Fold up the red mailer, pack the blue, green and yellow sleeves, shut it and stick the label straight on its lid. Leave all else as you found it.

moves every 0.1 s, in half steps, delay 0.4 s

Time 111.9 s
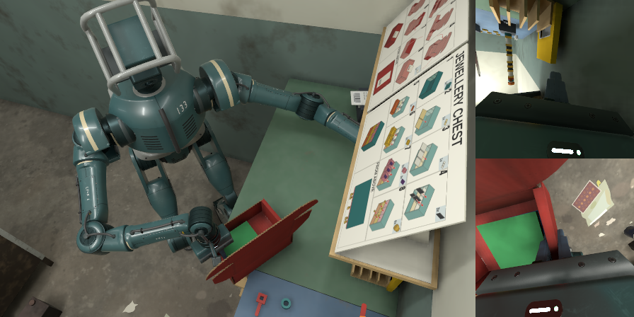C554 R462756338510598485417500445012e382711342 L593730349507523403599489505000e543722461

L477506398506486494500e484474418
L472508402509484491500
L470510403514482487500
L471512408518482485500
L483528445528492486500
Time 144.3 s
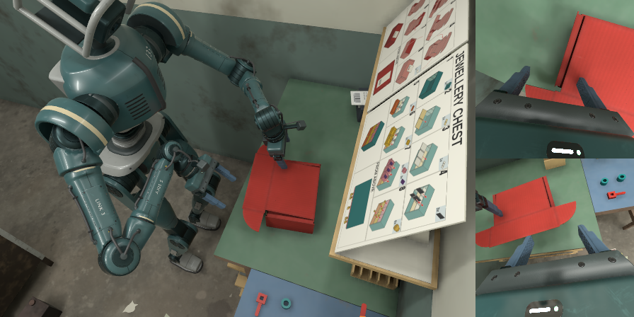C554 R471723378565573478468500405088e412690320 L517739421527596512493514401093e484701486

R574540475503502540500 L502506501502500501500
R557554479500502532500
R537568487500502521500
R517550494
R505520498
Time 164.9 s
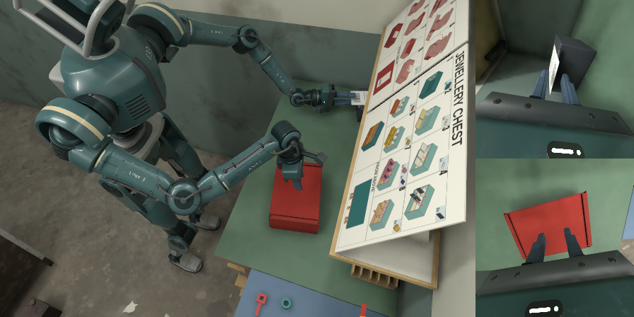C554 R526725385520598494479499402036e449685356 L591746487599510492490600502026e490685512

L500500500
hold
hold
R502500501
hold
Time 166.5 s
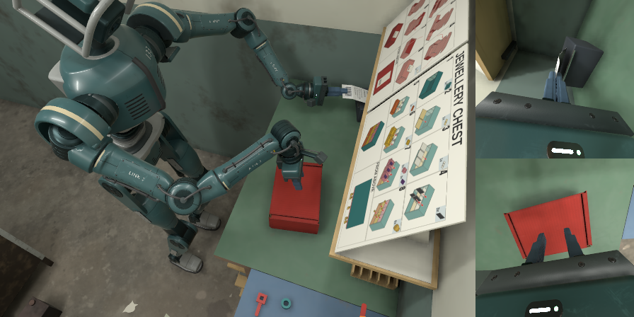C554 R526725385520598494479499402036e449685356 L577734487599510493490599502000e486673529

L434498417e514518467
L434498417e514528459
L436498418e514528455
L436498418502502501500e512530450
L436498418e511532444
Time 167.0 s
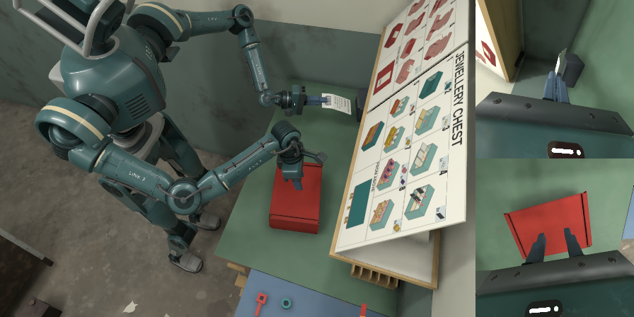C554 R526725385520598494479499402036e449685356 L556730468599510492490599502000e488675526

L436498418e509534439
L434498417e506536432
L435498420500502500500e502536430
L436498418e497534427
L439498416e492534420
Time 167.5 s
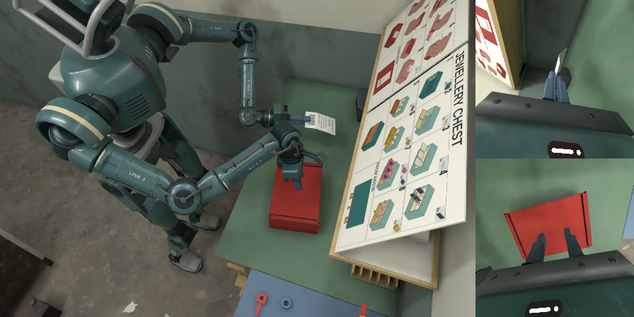C554 R526725385520598494479499402036e449685356 L538730446599510491490599503000e491684512

L443500413e488534415
L453504407e484530411
L465508403500502500500e478526408
R500500500 L478512400e475520410
L488514399e468516409
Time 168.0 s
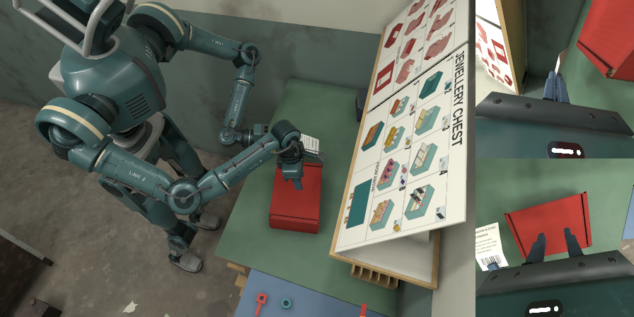C554 R526724385520598494479499402036e449685356 L521729423599510490490599502000e489694491

L495516399e462510408
L496516404
L498510442
L499504481
hold
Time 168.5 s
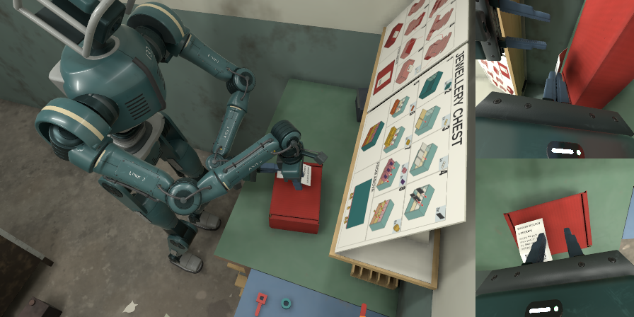C554 R526725385520598494479499402036e449685356 L514732396599509490491600502000e481699465

hold
hold
hold
L502500501
L503500502
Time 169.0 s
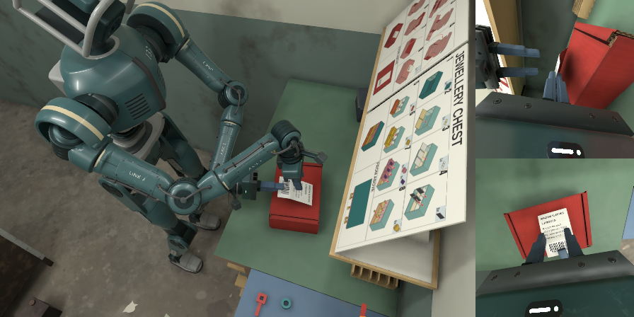C554 R526725385520598494479499402036e449685356 L513733385599510489491600502000e478699458

hold
hold
hold
R526528494500498500500 L498504499500502500500
R550558489 L497508501
R553568491500498500500 L499516502500502500500
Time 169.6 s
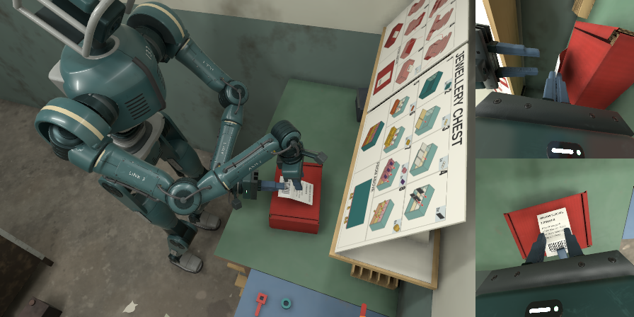C554 R526725385520598494479499402036e449685356 L514733386599510489491600502000e478699459

R542564494 L500522500500502500500
R525556496501498498500 L498522499
R511546497 L500520500
R503528499 L500514500
hold
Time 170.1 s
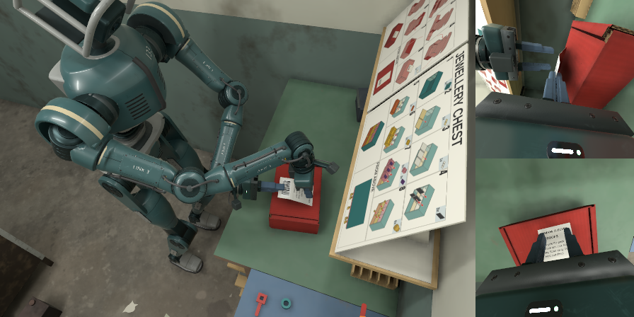C554 R536738383519598495480499402036e453682366 L513736386599510488491600503000e477700459

hold
hold
L498500499500500500510
hold
hold
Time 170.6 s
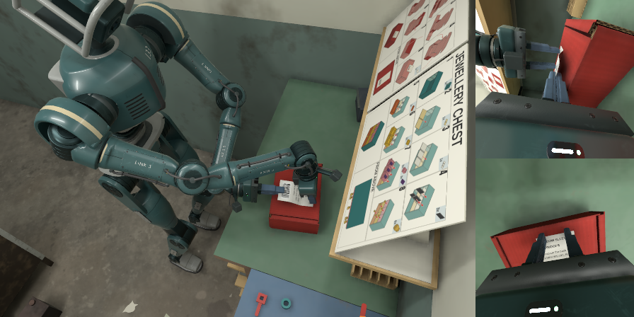C554 R537743383520598496481500402036e453682368 L513739386599510487491600502000e476701459

L500500500
L486498501
L459496504
L436496508
L442502513502496501500e487512495
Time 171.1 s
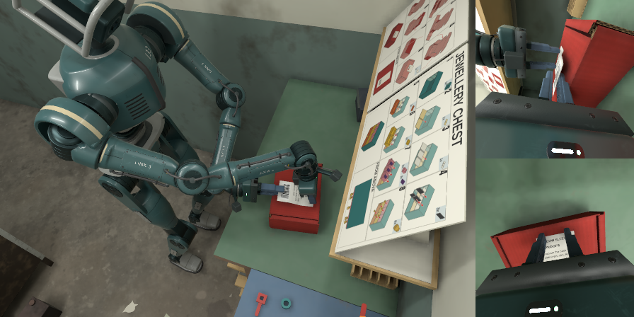C554 R537743383520598496481500402036e453682368 L513739386599509487491600502010e476702459

R501510498497500501500 L464522512
L491548504500498500500
R487510502 L512552500
R464510507e474532460 L518534496
R439512511 L516514495500500500500
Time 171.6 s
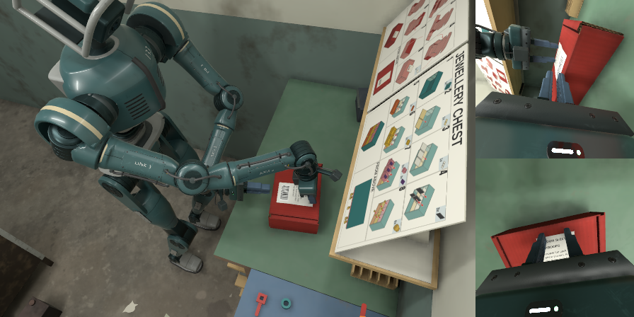C554 R537743383520598496481500402036e453683368 L500740388599510489490599503010e472705458

R426512514 L510506499
R421512515 L509504500
R421512513
R431512512
R452512508
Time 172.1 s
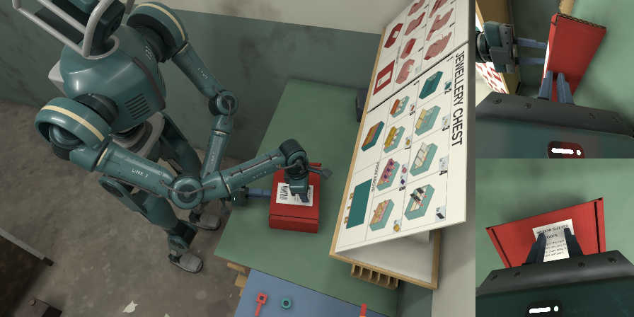C554 R527743385522597495480499402036e446691358 L503748388599509489491600502010e468707457

R475512504
R486512501
L506500501
hold
hold
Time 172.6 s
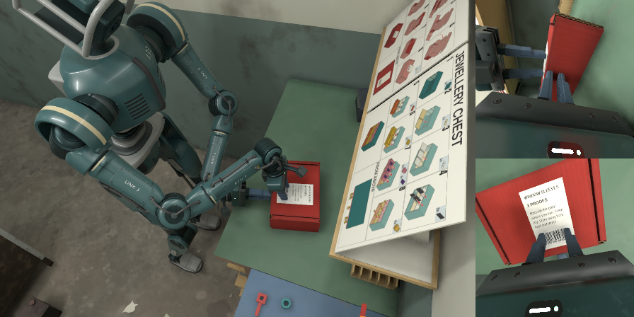C554 R514743387522597495480500402036e438697352 L503748387599510489491600503010e468707457

R492474498499500502500 L483496509
R489436491499500497518 L461490520500498500540
R483420477497500485500 L461484533500500500500
R475434463493500476500 L476482544
R471448454493500471500e452500434 L488480550e520506550
R469458453494500469500 L493480553e510514560
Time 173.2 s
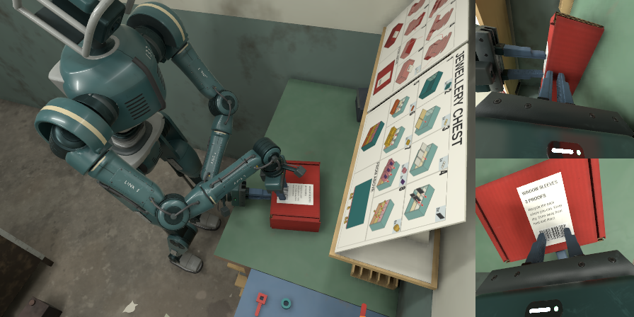C554 R513739387521598495480500402036e438696350 L501748389599510489490600503011e468708458

R469464453494500469500 L497480555e501518567
R472466457493500471500 L496480553e495518566
R483478472496500482500 L499488531e494512540
hold
L500500500
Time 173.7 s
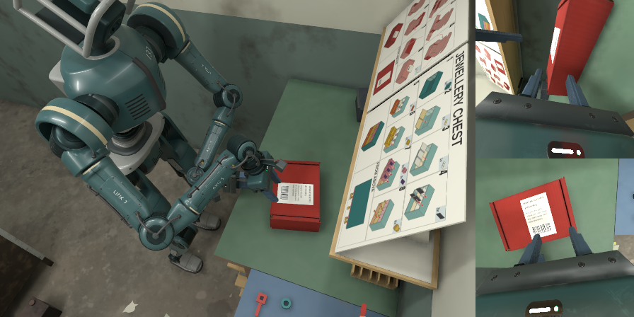C554 R506723376545589490480499402054e425696334 L495742402599510489490599503050e472710473

hold
hold
hold
hold
hold
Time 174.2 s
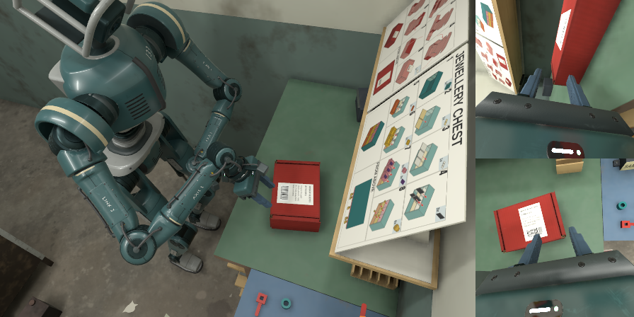C554 R503719371554583489480500402054e420696330 L495740407599510489490600502050e471712478

hold
hold
hold
hold
hold
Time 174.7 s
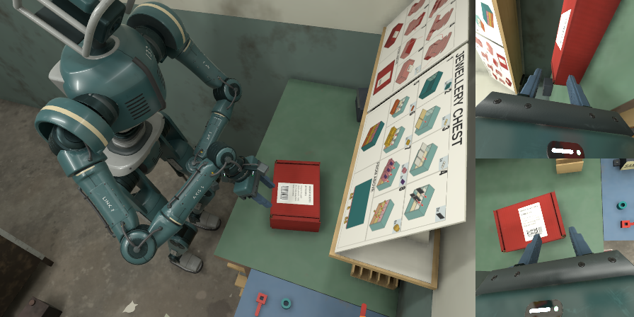C554 R503719371554583489480500402054e420696330 L495740407599510489491600502050e471712478

hold
hold
hold
hold
hold
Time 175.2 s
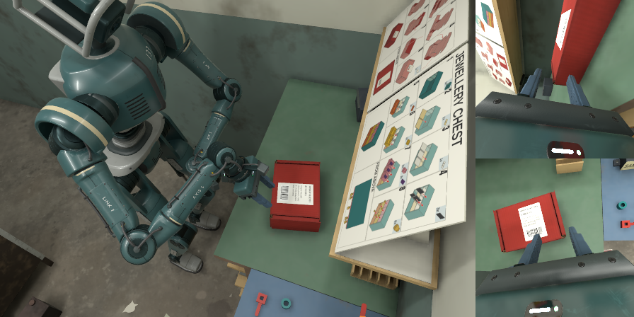C554 R503719371554583489480500402054e420696330 L495740407599510489491600502050e471712478

done
